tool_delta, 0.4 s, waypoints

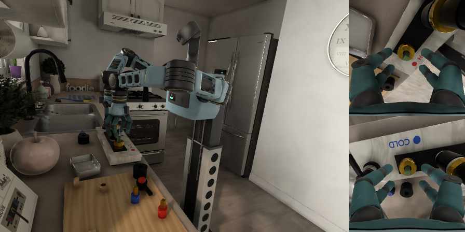R -309 294 960, 0 100 0, 34 0 -94, 50, tips 18 -33 132, 19 33 131, -19 33 131, -19 -33 131. L -218 293 795, 0 100 0, 45 0 89, 51, tips 18 33 131, 19 -34 131, -19 -33 131, -19 33 131. Base. Camera 412, 2 24 97, 100 -9 0

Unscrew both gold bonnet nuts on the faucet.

R501501534500500500483t500510500i500492500m500492500r500508500 L498499534500500500484t500491500i500508500m500508500r500492500 B500500500
